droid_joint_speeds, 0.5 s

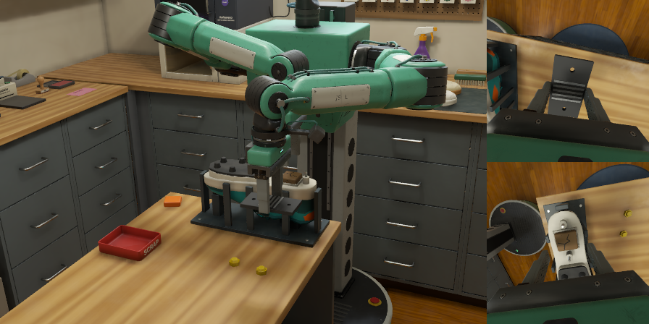R joints 114 -3 -104 85 -65 78 -12, 506 154 1049, 0 0 -100, 100 9 0, 66. L joints 99 29 -93 66 96 -94 -48, 739 220 1049, 1 0 -100, 100 9 1, 57. Torso joints 613. Base. Camera 1653 691 1547, -80 -47 -37, -49 87 -4

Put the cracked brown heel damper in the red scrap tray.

[-0.02, 0.00, -0.02, 0.02, -0.03, -0.03, 0.02, 0.40, 0.00, 0.00, 0.00, 0.00, 0.00, 0.00, 0.00, 0.57, 0.000, 0.000, 0.000, 0.000]
